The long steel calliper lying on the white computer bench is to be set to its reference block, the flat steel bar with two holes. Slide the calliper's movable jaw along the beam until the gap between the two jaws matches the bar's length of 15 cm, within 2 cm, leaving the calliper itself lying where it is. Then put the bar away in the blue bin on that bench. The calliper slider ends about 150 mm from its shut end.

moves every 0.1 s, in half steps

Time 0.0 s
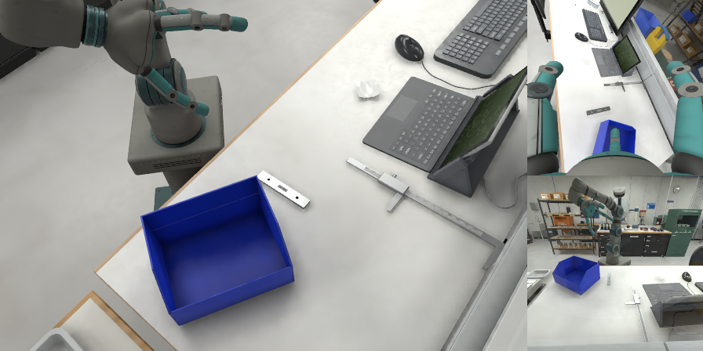C553 R465620410582551525528503404185t500394679i591553679m409553679e408606496

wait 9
R502500500t500501500i499500500m501500500
R511508498502504500500t500512500i490494500m510494500
R523518497503508503500
R544534497505516503500t500510499i491495499m509495499
R564546496509522504500t500507499i491495499m509495499
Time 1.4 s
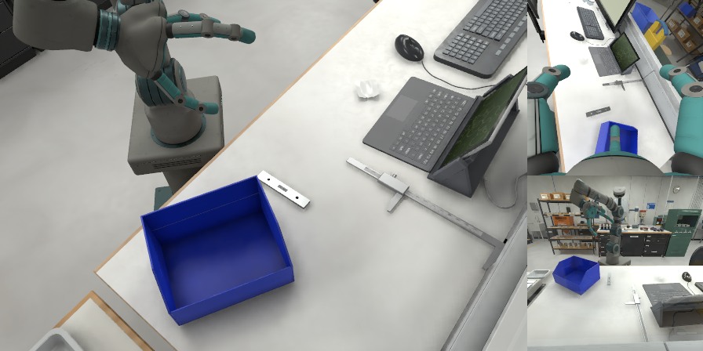C553 R470624409583551521521506402166t500407679i580546679m420546679e407607498

R577556495511526507500t500506500i490494500m510494500
R583562494511530507500t500506500i490494500m510494500
R585564495511532507500t500506500i489494500m511494500
R586564493513532507500t500507500i490494500m510494500
R586564493513532507500t500508500i490494500m510494500
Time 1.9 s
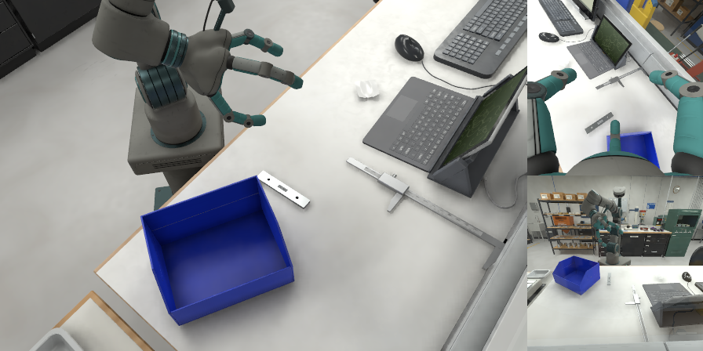C553 R494642407583555506494519402134t500418679i564537679m436537679e398609502

R585564495511532507500t500509500i490494500m510494500
R585564495511532507500t500509500i490494500m510494500
R586562493511532507500t500509500i490494500m510494500
R588564493511532507500t500509500i490494500m510494500
R588564493511532507500t500510500i490494500m510494500
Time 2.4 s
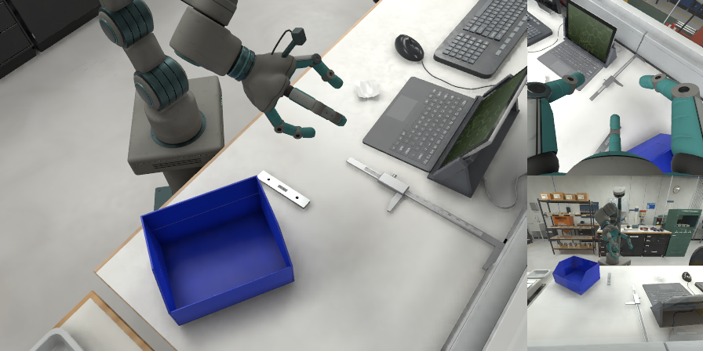C553 R518660405577562489465528411101t500432679i549528679m451528679e394608493

R588564493511532507500t500512500i495498500m505498500
R588562493511532505500t500512500i495498500m505498500
R587562495511530505500t500512500i496498500m504498500
R583560494509530504500t500502500i495497499m505497499
R569550495509532504500t500512497i482489494m518489494
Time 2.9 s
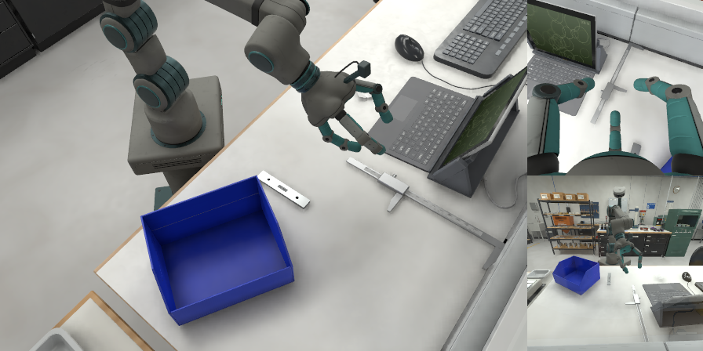C553 R541678402567570475439534429077t500449679i540524679m460524679e408606480

R556544498511530505500t500504499i496497499m504497499
R552548497508524502500t500514497i488493496m512493496
R554558496506516501500t500498502i510506503m490506503
R552568495506514501500
R548570494505516503500i510506503m490506503
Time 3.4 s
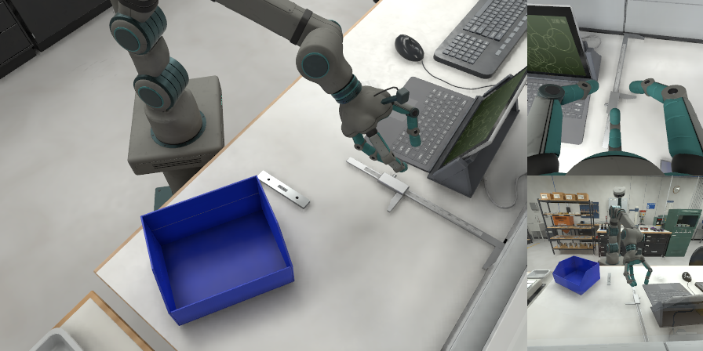C553 R556693401558575468424537447067t500455679i537521678m463521678e425608473

R534554495504514501500
R519534498502510500500
R509514498
hold
hold
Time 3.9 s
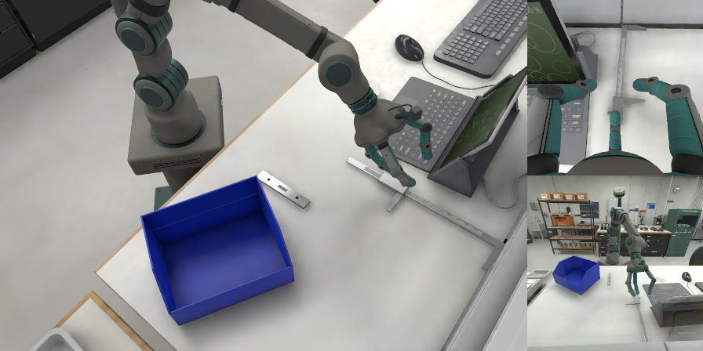C553 R561702400554577466419536454073t500453679i540523679m460523679e433610471

hold
hold
R500512498
R500524498
R500532498
R498530498
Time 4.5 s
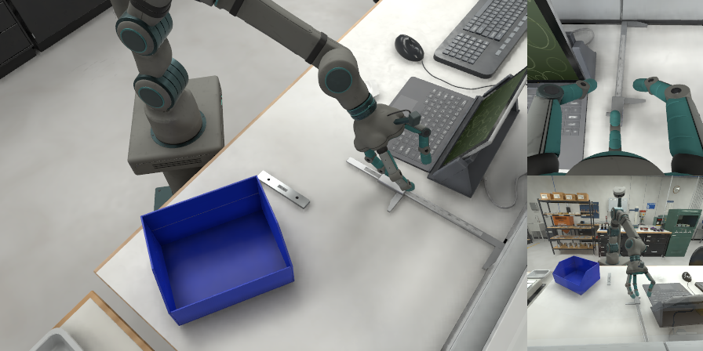C553 R561705400555576466419537453073t500453679i540523679m460523679e434611471

R496530499
R496520501
R497512503
hold
Rm496502502
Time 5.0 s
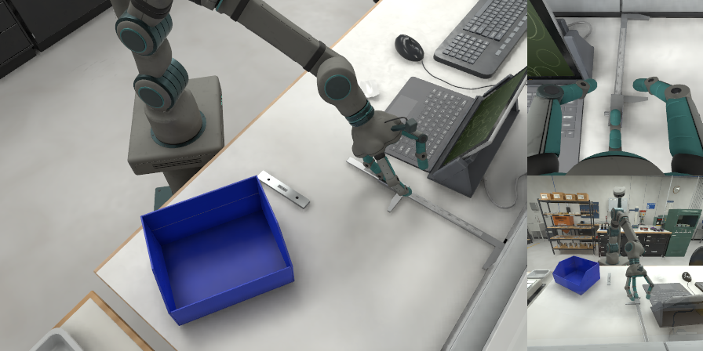C553 R560710400554577466419536453071t500453679i540523679m464522678e435612470

Rm494503502
R500504498m493503502
R503508497m492503502
R506512493
R513512487500502500500m491504502
R521510480500502498500m490505503
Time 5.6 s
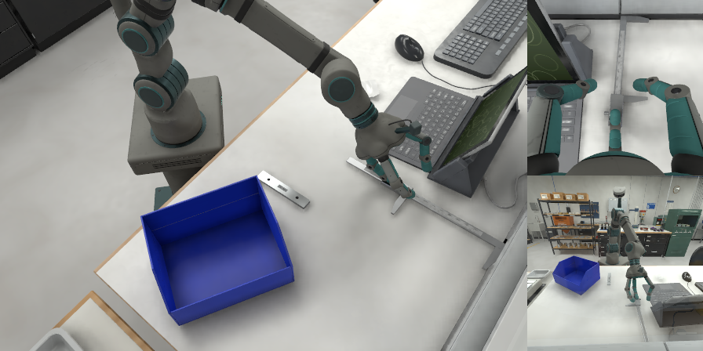C553 R563710398554577465419537454070t500453679i540523679m464521677e437612470

R526510477m489505503
R526510477498502498500m488506503
R524510477m487506503
R524510477m486506503
R524512477498502498500m486506504
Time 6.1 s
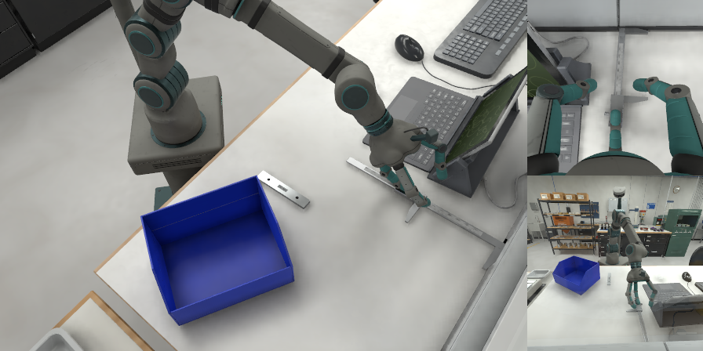C553 R570710392555576465419537455072t500453679i540523679m463522678e444615466

R524512477m485506504
R521512480498502498500
R516514483m485506503
R508514490m485506503
Rm484506503
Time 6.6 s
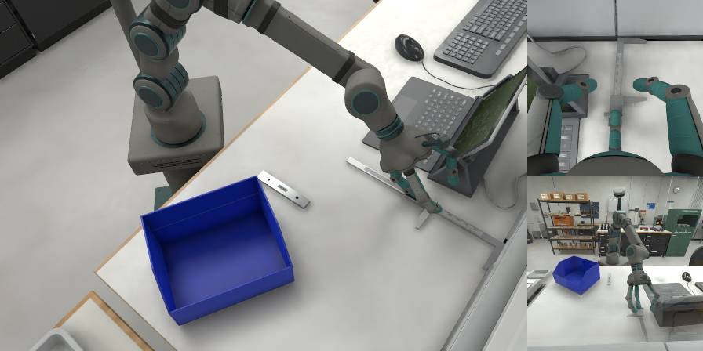C553 R574710388555575464419538455072t500453679i540523679m461522678e448617464

Rm484507503
hold
R500514500m484507503
R504504499
R507492497m484507503
R507476495
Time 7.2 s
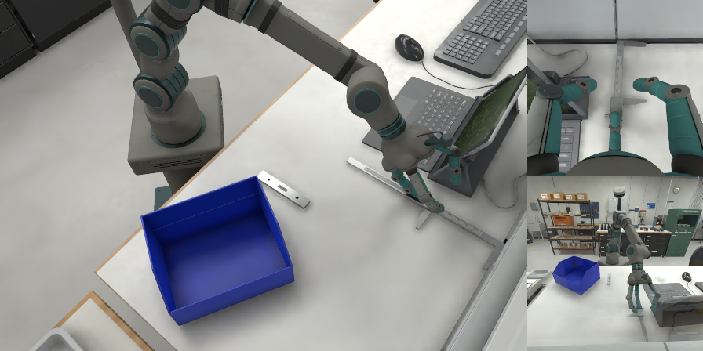C553 R575708387555575464419538455078t500453679i540523679m453526681e449618464

R500458498
R474444505498500502500m501500500
R444444510497498503500m511496498
R419466515497496505500m512495498
R403490519496496507500m509496498
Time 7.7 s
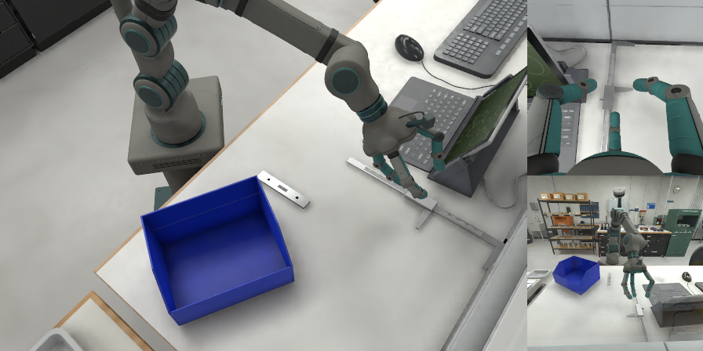C553 R561697390554576463419534453076t500453679i540523679m457525680e437612468

R397504520498498508500
R395508520498498510500
R397510520495496511500
R399514520495494513500
R397518520495494513500
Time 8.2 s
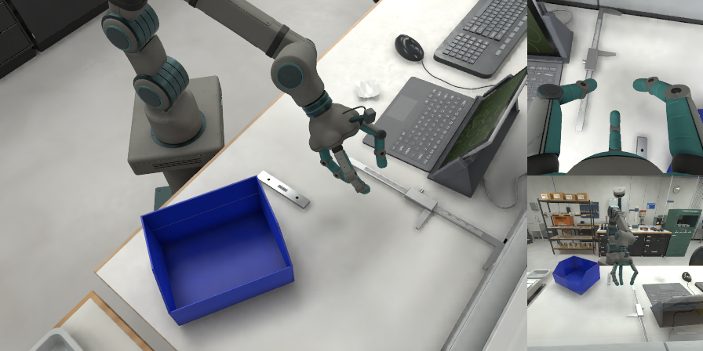C553 R532699395549578462419525448074t500453679i540523679m459524679e415607477

R398520518495496513500
R400520518495496513500
R401522519495494513500
R408520518495494513500
R418518517495496511500
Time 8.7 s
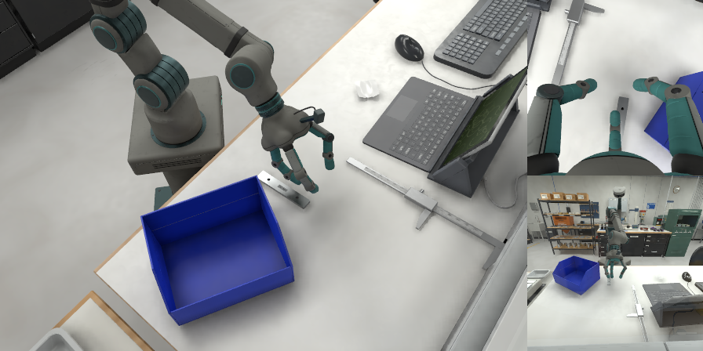C553 R507704400543581460419515442074t500453679i540523679m459524679e395609486

R440512511496498509500
R464508506
R483504502
R496500501502500502500
hold
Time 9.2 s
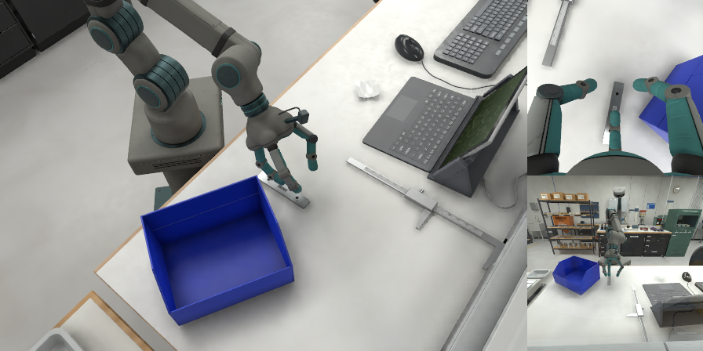C553 R498707402540582459420510441074t500453679i540523679m459524679e388610490

hold
R497502493
R490506488
R484512482
R482518480
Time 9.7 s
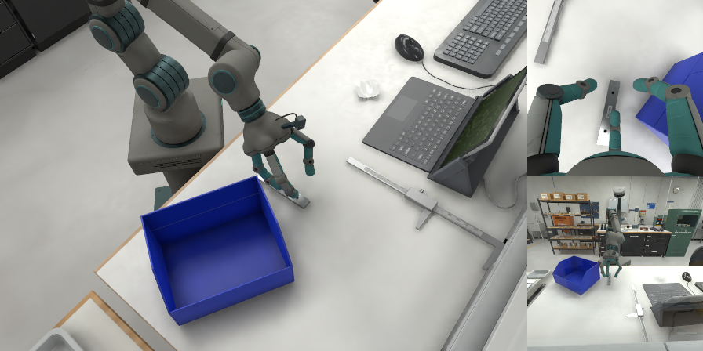C553 R496708399540582459420510441074t500453679i540523679m459524679e389610490

R487520485
R494522492
R498520498
R500516500
R506508508
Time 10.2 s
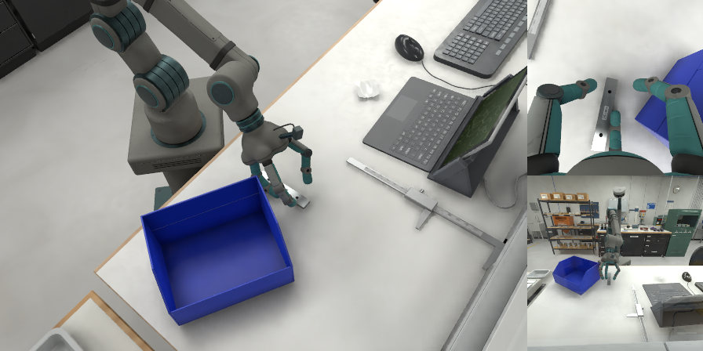C553 R494713397540582459420510441074t500453679i540523679m460524679e392610490

R513502515
R516500520
R515498518t500506492i495497492m504496493
R506490508t500511487i490494484m510493484
R497480497503498505500t500511490i495497497m505496497
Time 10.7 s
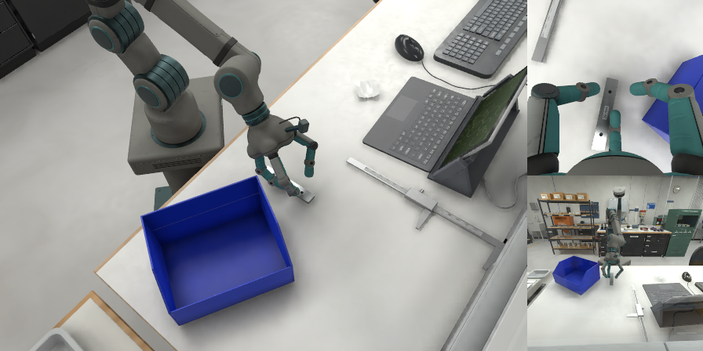C553 R497712401540582459420509441055t500462669i532518668m468519668e391610489

R493480496511494515500t500510496i488493493m512492493
R493486503518488520500t500516493i479488487m521488487
R492496506521486525500t500498498i500500493m499500493
R492504506521486527500t500494496m492505498
R492508508521486527500t500492499
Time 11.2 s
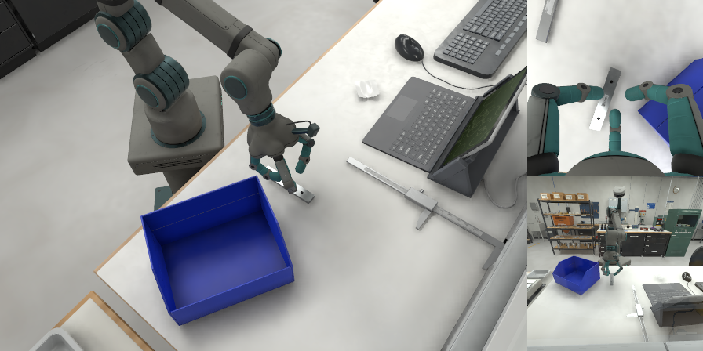C553 R494711403524594478426503433045t500467663i527516662m473516662e400607485

R490508508521486527500t500497499
R490508508523486528500
R492508508521488525500
R492508506518488522500
R493508505516490520500
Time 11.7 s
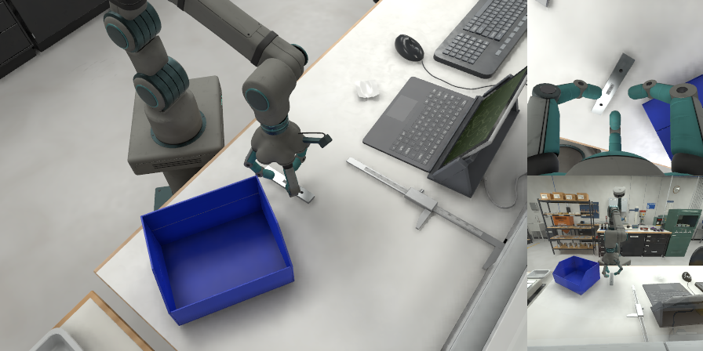C553 R491713406503600497434500425050t500465663i530517663m470517662e413607477

R497506503
hold
hold
hold
R500508500
R502518500
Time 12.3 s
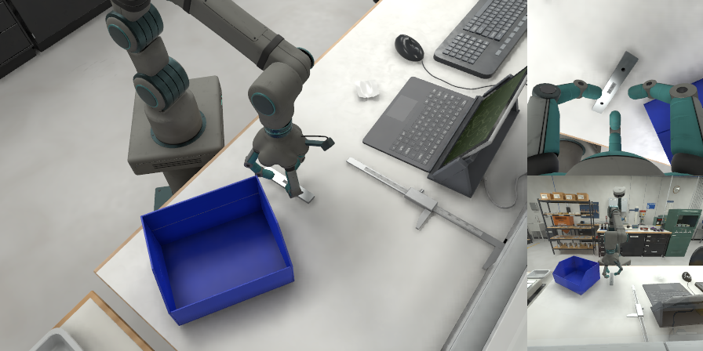C553 R491715406501600500435500424050t500465663i530517663m470517662e417607474

R502530500
R504536501
R504532501
R500524500
R500520500500500500500
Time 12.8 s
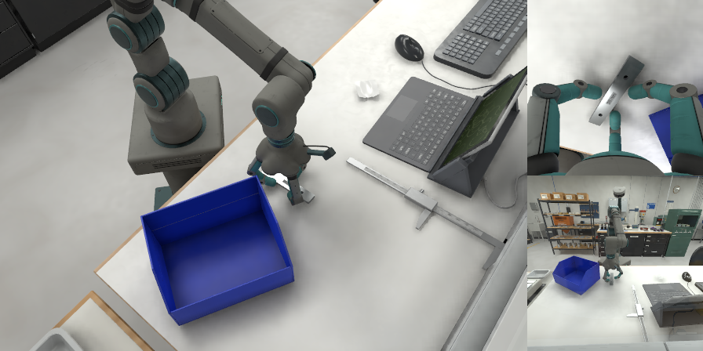C553 R492722406500600500435500424050t500465663i530517663m470517662e420608472

R500516500
hold
R500510502t500505499i496497499m504498499
hold
Rm505497500
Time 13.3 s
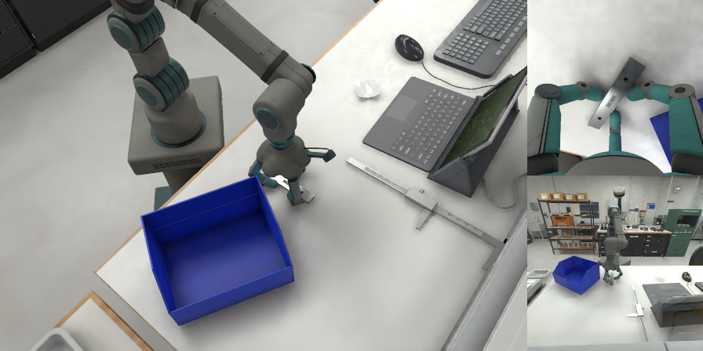C553 R492724406500600500435500424041t500470660i526516661m473516660e420608472

Ri496497500
Rm504498501
Rt500504501i496498501m504498501
Rt500500501i496498501m504498501
Ri496497500m504497500
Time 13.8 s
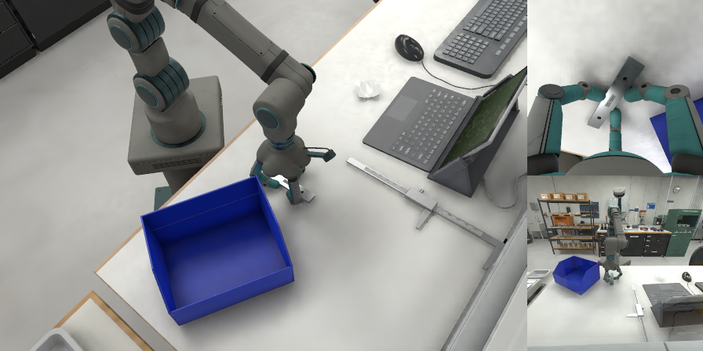C553 R492724406500600500435500424034t500471661i522514661m478514661e420608472

Ri495497500m504497500
Ri496497500m504497500
Ri496497500m499499500
Ri496496500
Ri496496500
Rt500501500i499498499m500499500
Rt500506497i495495495m506496496
Rt500510495i489492491m512493492
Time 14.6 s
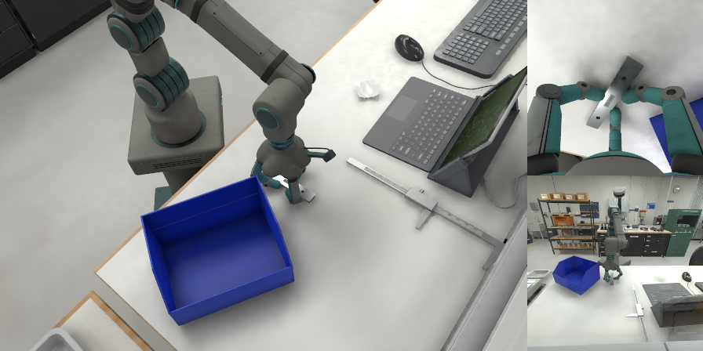C553 R492724406501600499435500424030t500470660i518512661m480512660e420608472

Rt500512494i486490489m514491490
Ri489490491m510491492
Ri494490494m505491495
Ri497489495m503491496
hold
Rt500511494m502490495
hold
R498500502
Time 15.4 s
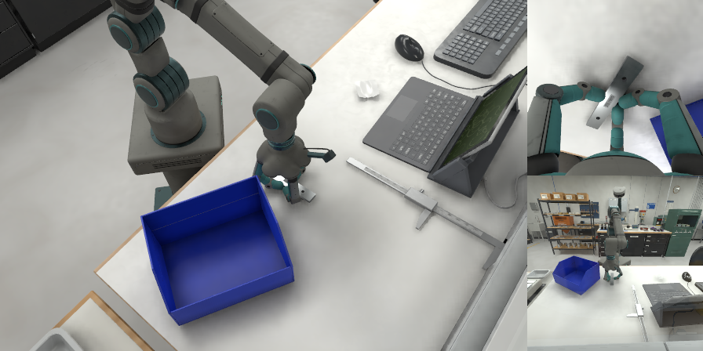C553 R492724406501600500435500424021t500471660i510512658m488512657e420608472

R498488502t500512494i498488495m501489496
R500470502
R502450500498496502500
R502436500494490501500
R502424502491484502500t500513492i500488495m500490496
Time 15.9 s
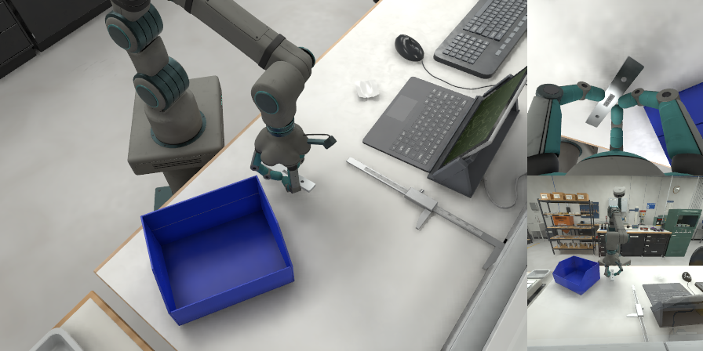C553 R492713406500600497439497421021t500471661i510511658m488511658e416607475

R500414500489478504500
R495408493487472503500
R491408484485470503500
R485416474485470503500t500513491i501488496m499490497
R478428462485470505500
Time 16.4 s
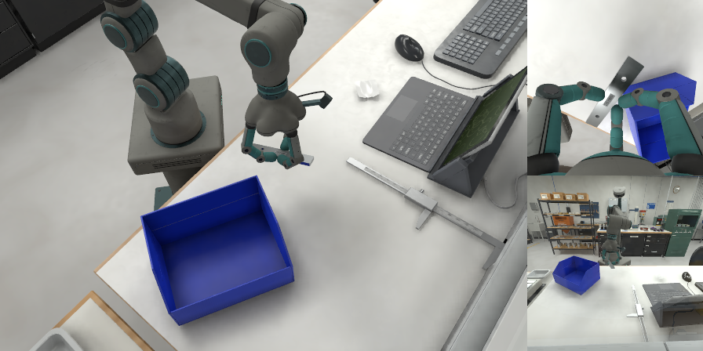C553 R489689401500599483463484408021t500470661i510511658m488511658e407606481

R472438453483470504500
R469450448483470502500
R466460443485470503500t500514490i502488496m498490497
R463470438483470504500
R460478434483470504500
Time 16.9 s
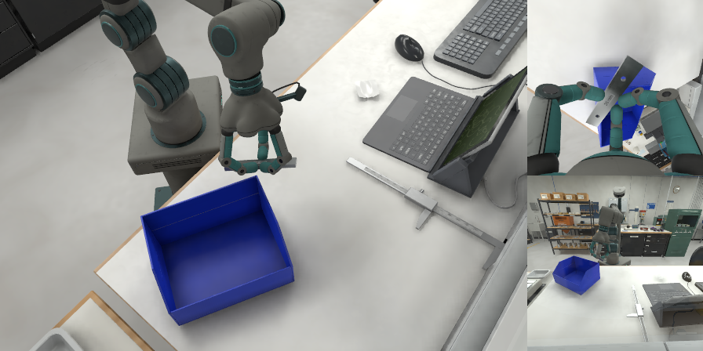C553 R480678385505595468492469405021t500470661i511510658m487510658e402606484

R455486426483470502500
R450492421483470502500
R449498417483470504500
R447504414483472504500
R449508417485476503500
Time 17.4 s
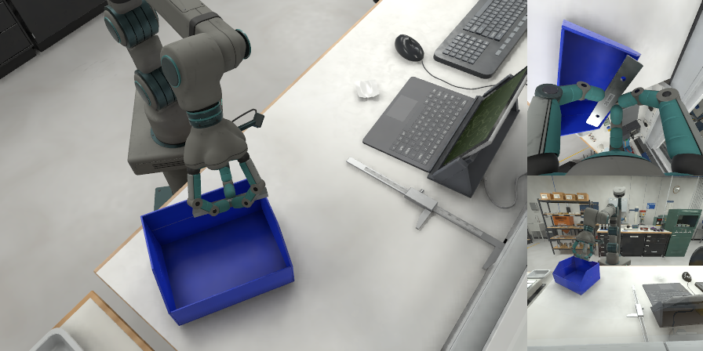C553 R466677362513589457520455413021t500470661i511510658m487510658e404606486

R452510424487478501500
R462510440489484502500
R476508460493490503500
R488504479496494501500
R495502493
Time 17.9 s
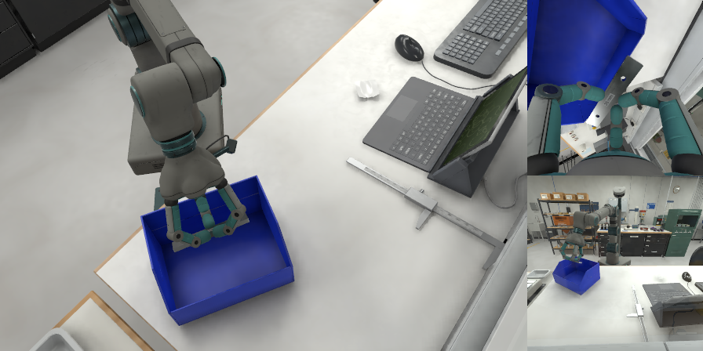C553 R459679349518587454531450419021t500470661i511510658m487510658e408606482

Rt500515489m498490498
R500498500
hold
R500504500504500501500
R500516502509500504500
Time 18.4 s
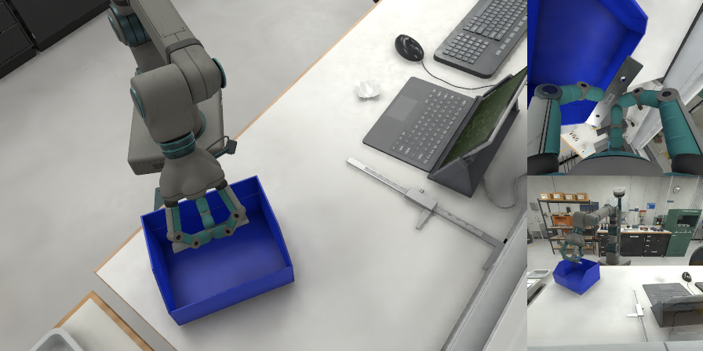C553 R459680349517588455531452418022t500470660i511510658m487510658e408606481

R499530504517502508500
R499544504526502510500
R499552504532500511500
R497554505532500511500
R499552504532502511500
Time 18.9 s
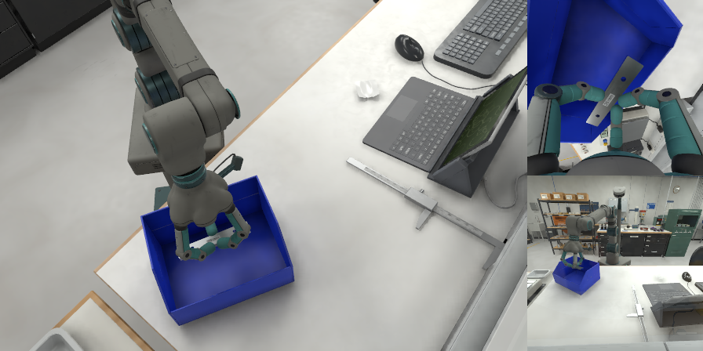C553 R458694352508598480533478408022t500470660i511510658m487510658e416607467

R500552502532500511500
R500560502524500510500
R500570502
R500574502
R500572502
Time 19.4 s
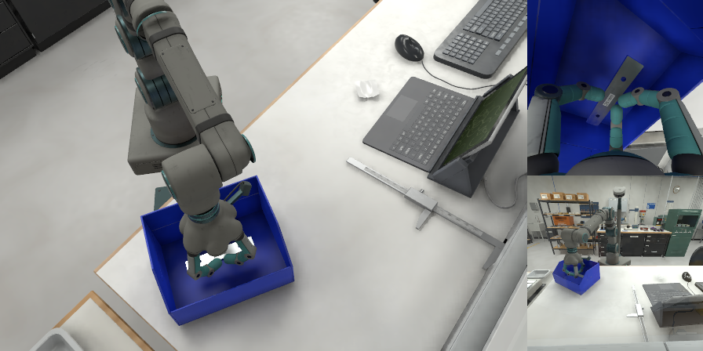C553 R458713352502600494534493406022t500470660i511510658m487511658e422611454

R500560502
R500540502
R500524500
R500518500
R498514500
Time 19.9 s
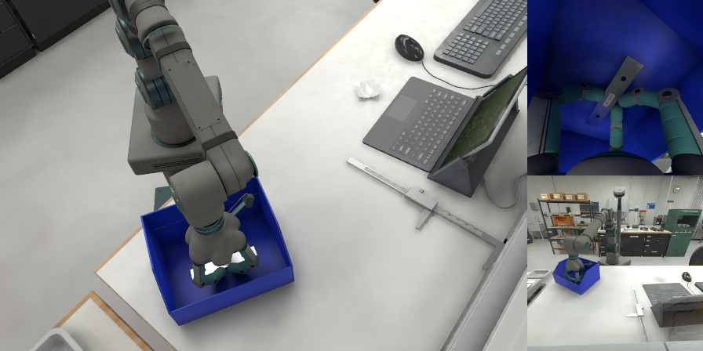C553 R458722353502600493534493406022t500470660i511511659m487511658e424612452

hold
hold
hold
R500502502t500508495i499496498m500496498
R499502504t500500501i500499500m500499500
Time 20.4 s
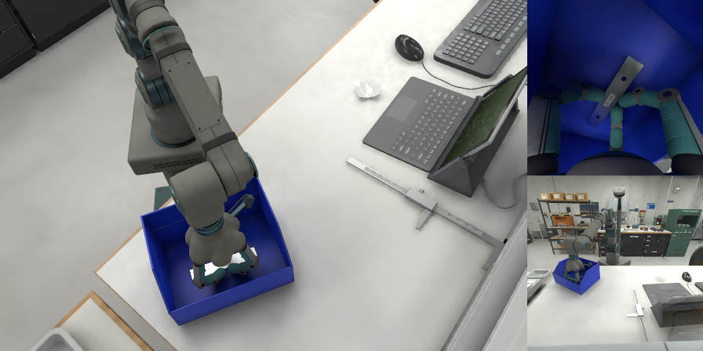C553 R457723353502600493534493406023t500470659i511511659m487511659e424612452

R499502504t500498504i502501500m498501500
Rt500495508i504502500m496502500
Rt500490514i515507500m485507503
R500504502t500486515i521508505m483507505
R500502502t500484513i515505506m488505505
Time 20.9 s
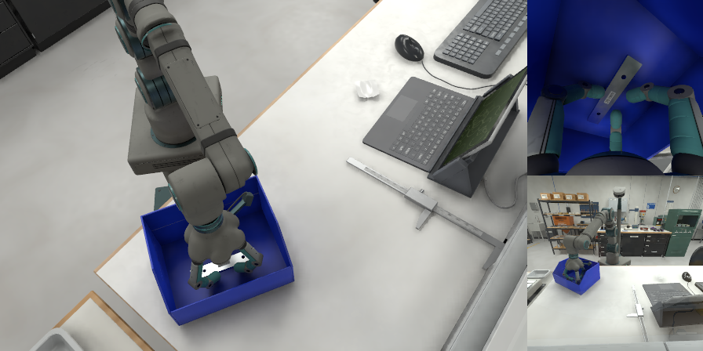C553 R458720353502600493534493406046t500469669i528518662m472518662e424612452

R499498504t500489503i503499500m499499499
R497486505t500479507i507503512m492503512
R500466502t500477505i510505516m489505516
R500434498t500486504
R501414496t500500502i504502505
